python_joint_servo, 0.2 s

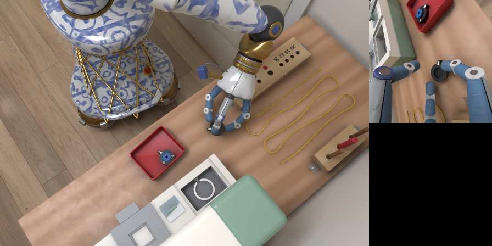R joints -7 53 50 91 95 -88 133, 573 189 38, 46 -56 -69, -44 53 -72, 43, tips 0 -29 147, 25 15 147, -26 15 146. Torso joints 398. Base. Camera 754 21 747, -29 12 -95, 38 92 0
arm.servo_j([-0.125, 0.934, 0.873, 1.584, 1.666, -1.530, 2.326])
arm.gripper.move(0.043)
arm.move_thumb(0.000, -0.029, 0.147)
arm.move_index(0.025, 0.015, 0.147)
arm.move_middle(-0.026, 0.015, 0.146)
torso.move(0.398)
base.move(0.000, 0.000, 0.000)

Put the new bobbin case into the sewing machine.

arm.servo_j([-0.112, 0.912, 0.882, 1.614, 1.658, -1.512, 2.311])
arm.move_thumb(0.000, -0.030, 0.147)
arm.move_index(0.026, 0.014, 0.147)
arm.move_middle(-0.025, 0.015, 0.146)
